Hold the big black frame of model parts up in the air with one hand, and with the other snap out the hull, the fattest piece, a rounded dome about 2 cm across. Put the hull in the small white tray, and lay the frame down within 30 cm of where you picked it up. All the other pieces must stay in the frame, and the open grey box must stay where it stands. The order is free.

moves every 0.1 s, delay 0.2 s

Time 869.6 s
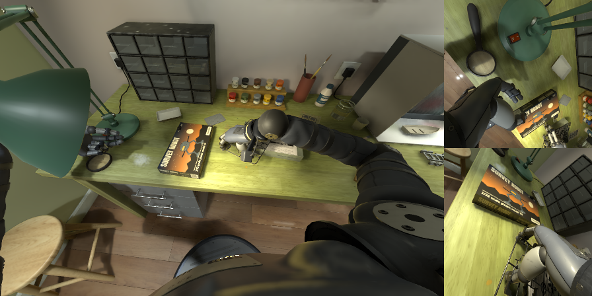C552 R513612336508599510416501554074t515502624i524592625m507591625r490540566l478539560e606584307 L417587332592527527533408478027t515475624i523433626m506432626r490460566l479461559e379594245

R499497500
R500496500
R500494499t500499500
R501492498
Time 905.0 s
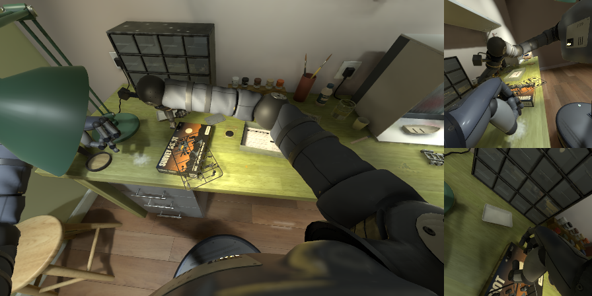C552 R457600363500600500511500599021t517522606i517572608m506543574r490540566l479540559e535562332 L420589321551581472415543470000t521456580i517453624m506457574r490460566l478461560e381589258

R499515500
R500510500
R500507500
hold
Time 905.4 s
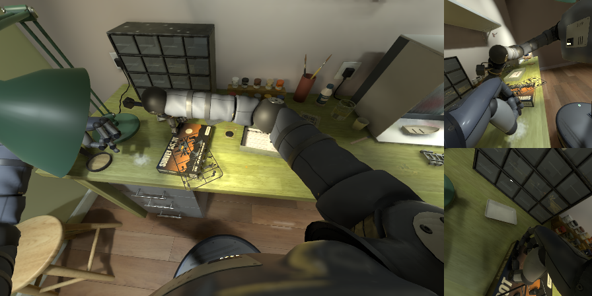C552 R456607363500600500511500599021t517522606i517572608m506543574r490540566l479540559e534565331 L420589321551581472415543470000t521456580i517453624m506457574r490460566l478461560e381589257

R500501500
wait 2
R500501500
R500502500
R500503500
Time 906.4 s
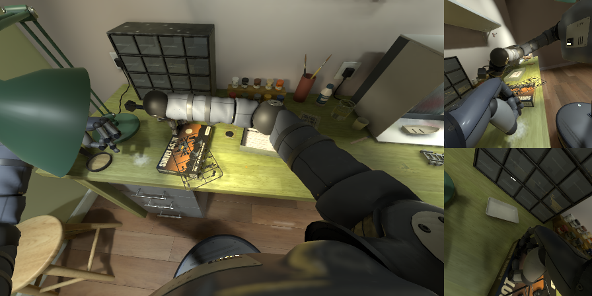C552 R456610363500600500511500599021t517522606i517572607m506543574r490540566l479540559e534567331 L420589321551581472415543470000t521456580i517453624m506457574r490460566l478461560e381589257

hold
Ri500496501
R500505499i500496501
Ri500496501
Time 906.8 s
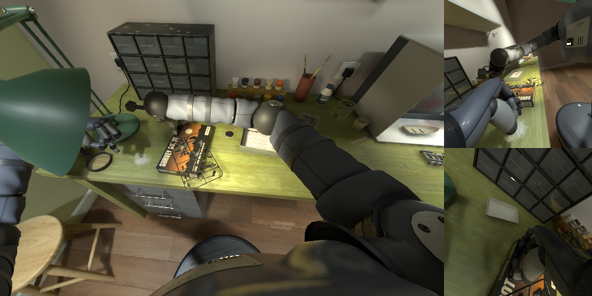C551 R455610365499600500511500599016t517525606i517568607m506543574r490540566l479540559e533567332 L418589322551581472415543470000t521456580i517453624m506457574r490460566l478461560e380589259

Rt500501501i500496501
Rt500503501i500496501
R500504499t500504501i500496501
Rt500504500i500496501
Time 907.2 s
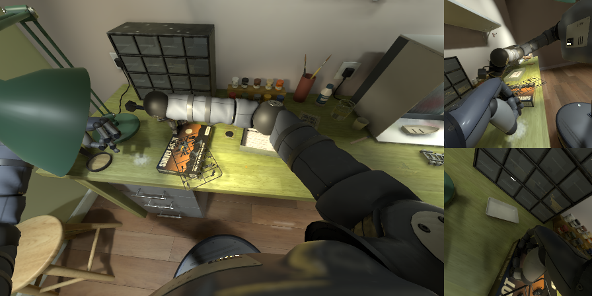C551 R455610365499600500511500599012t517527606i518564607m506543574r490540566l479540559e533567332 L418589322551581472415543470000t521456580i517453624m506457574r490460566l478461560e380589259

R501504500t500500499i500499500r500500499
Rt501503498i501497498m500500497r500500497l500500498
hold
Ri500496499m500500497r500500497l501500497
Rt500503499m500500497r500500497
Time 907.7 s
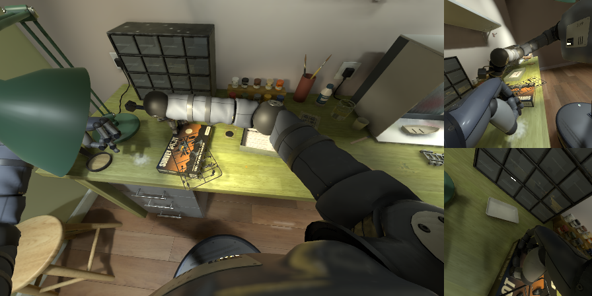C552 R456610364499600500510500599010t517529606i518563607m506543573r490540565l478540558e534567331 L420589321551581472415543470000t521456580i517453624m506457574r490460566l478461560e381589258

hold
Rm500500497r500500497l500500498
hold
Rm500500497r500500497l500500498
hold
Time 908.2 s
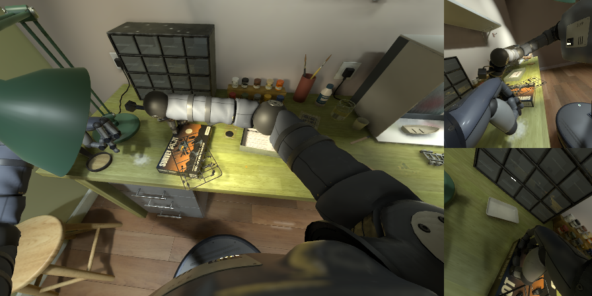C551 R455609365499600500511500599009t518529606i518564607m506543568r490540561l479540555e533567332 L418589322551581472415543470000t521456580i517453624m506457574r490460566l478461560e380589259

Rm500501498r500501498l500501498
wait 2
R501503500m500500499r499502499l500501499
R501501500
R500498500
R500494501
R499488502
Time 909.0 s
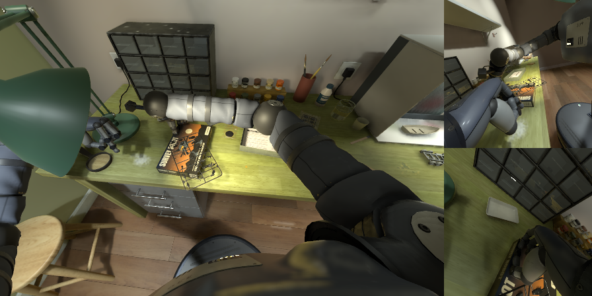C551 R455609364500600500511500599010t518529606i518564607m506544565r490542557l478541552e533567332 L418589322551581472415543470000t521456580i517453624m506457574r490460566l478461560e380589259

R499485504500499500500
R497485508500496500500
R495488514499493500500
R493493521498489499500
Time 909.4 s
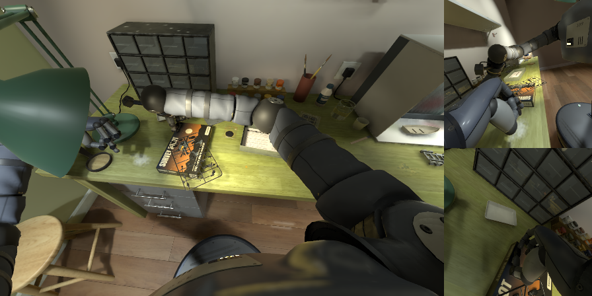C552 R456605364500600500510500600010t518529607i518563608m506544565r490543557l478541552e534565331 L420589321551581472415543470000t521456580i517453624m506457574r490460566l478461560e381589257

R491497525498485499500
R490499527498482500500
R490499528498482500500
R490500528498482500500
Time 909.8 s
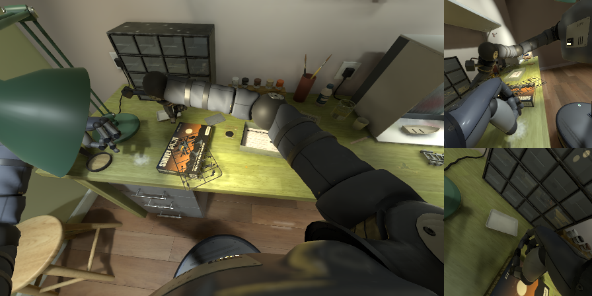C552 R453602371501600498497503600010t518529607i518563608m506544565r490543557l478541552e533562331 L420589321551581472415543470000t521456580i517453624m506457574r490460566l478461560e381589257

R490501527499482500500
R490506526499482500500
R491511525498483500500e479494493
R492516521498485500500e476493491
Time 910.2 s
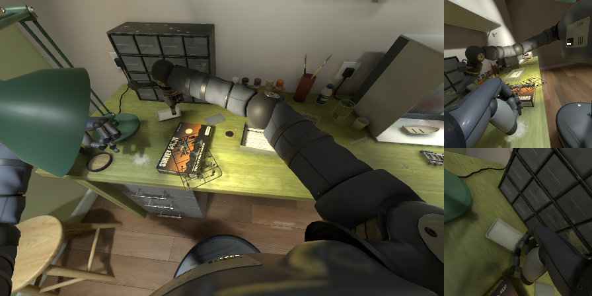C552 R448602384503600494467507594010t518529607i518563608m506544565r490543557l478541552e528560330 L420589321551581472415543470000t521456580i517453624m506457574r490460566l478461560e381589257

R493516517499487500500e473494488
R495513512500491500500e475498487
R497508508500494500500e481498490
R499505503e490498495 Le500500500
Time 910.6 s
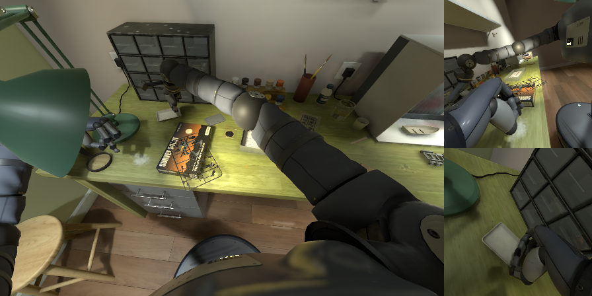C552 R445608393506600492446510584010t518529607i518563608m506544565r490543557l478541552e517558326 L420589321551581472415543470000t521456580i517453624m506457574r490460566l478461560e382589257

hold
Rt499503499i501495498
hold
hold
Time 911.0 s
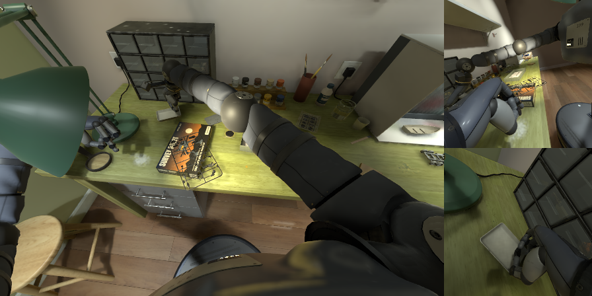C552 R444609395506600492442510581010t518529607i518563608m506544565r490543557l478541552e512556323 L420588321551581472415543470000t521456580i517453624m506457574r490460566l478461560e382588257

R500503500
R500505500
R500509499
R499511499
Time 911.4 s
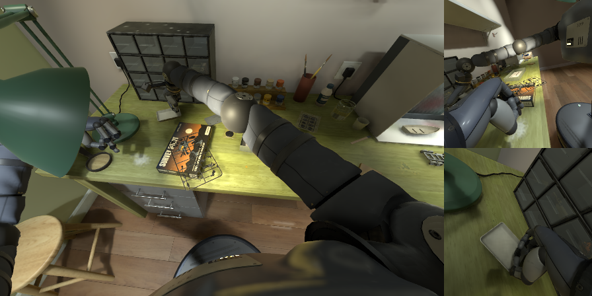C552 R444611396506600492442510581010t517529607i518563608m506544565r490543557l478541552e512557323 L420589321551581472415543470000t521456580i517453624m506457574r490460566l478461560e381589257

R500511499
R500507499
R500504500
hold
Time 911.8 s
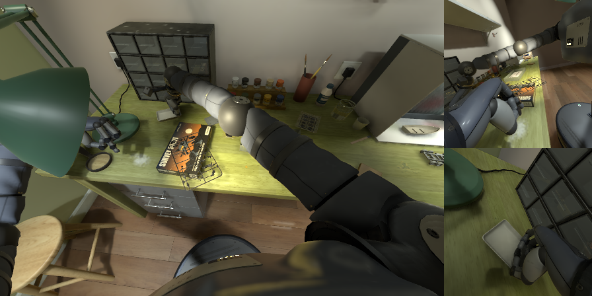C552 R444615395506600492442510581010t517529607i518563608m506544565r490543557l478541552e511559322 L420589321551581472415543470000t521456580i517453624m506457574r490460566l478461560e381589257

hold
hold
R500501500
hold
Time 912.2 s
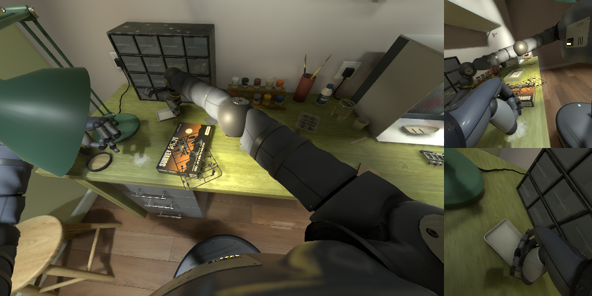C551 R443615396506600492442510581010t517529607i518563608m506544565r490543557l478541552e509559323 L418589322551581472415543470000t521456580i517453624m506457574r490460566l478461560e380589259

hold
hold
R500500500
hold
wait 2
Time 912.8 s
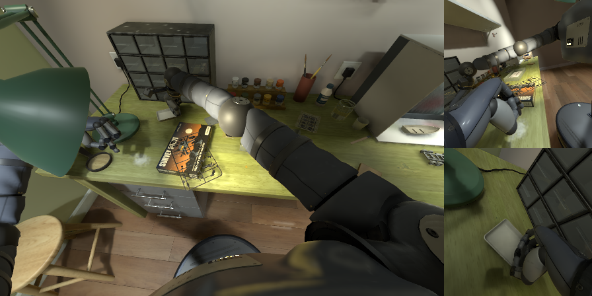C552 R444615395506600492442510581010t517529607i518563608m506544565r490543557l478541552e510559322 L420589321551581472415543470000t521456580i517453624m506457574r490460566l478461560e381589257

Rt500502499i500497499
Rt500501500i500499500
Rt500499500i500501500
Rt500497500i500503500
Rt500496500i500504500
Rt499494500i499506500m500500501
